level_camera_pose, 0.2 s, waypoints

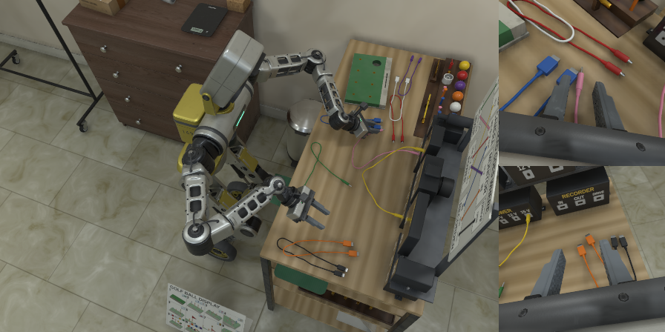R 149 1287 594, 76 57 -32, -39 0 -92, 45. L 415 1431 1070, 79 57 22, 27 0 -96, 30. Base. Camera 2292, -6 84 53, 100 7 0
R537822399576557468461500408045 L604858517579557522527500404030 B500500500

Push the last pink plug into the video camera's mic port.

R537822399575558468461500408045 L604863517579557522526500403012
